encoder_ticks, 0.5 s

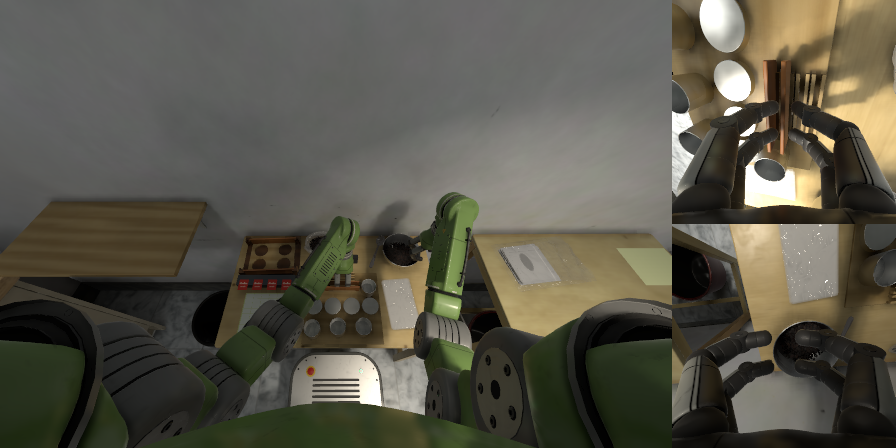R joints 16 -7 40 82 115 153 14, 457 -307 159, -1 0 -100, 8 100 0, 22, tips 18 -19 131, 18 19 131, -18 19 131, -18 -19 131. L joints -30 0 39 55 139 129 -16, 413 -25 63, -19 0 -98, 98 -1 -19, 12, tips 19 15 146, 18 -14 146, -18 -14 146, -18 14 147. Torso joints 769. Base. Head 0 55. Camera 106 -2 855, 57 0 -82, 0 -100 0
2232,1963,2504,2981,3361,3794,2206,22,18,-19,131,18,19,131,-18,19,131,-18,-19,131,1703,2045,2492,2669,3632,3515,1869,12,19,15,146,18,-14,146,-18,-14,146,-18,14,147,769,0,0,2048,2046,2673

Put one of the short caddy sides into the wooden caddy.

2232,1963,2504,2981,3361,3794,2206,23,18,-19,131,18,20,131,-18,20,131,-18,-20,131,1706,2068,2456,2657,3659,3472,1891,12,19,15,146,18,-14,146,-18,-14,147,-18,14,147,769,0,0,2048,2046,2673
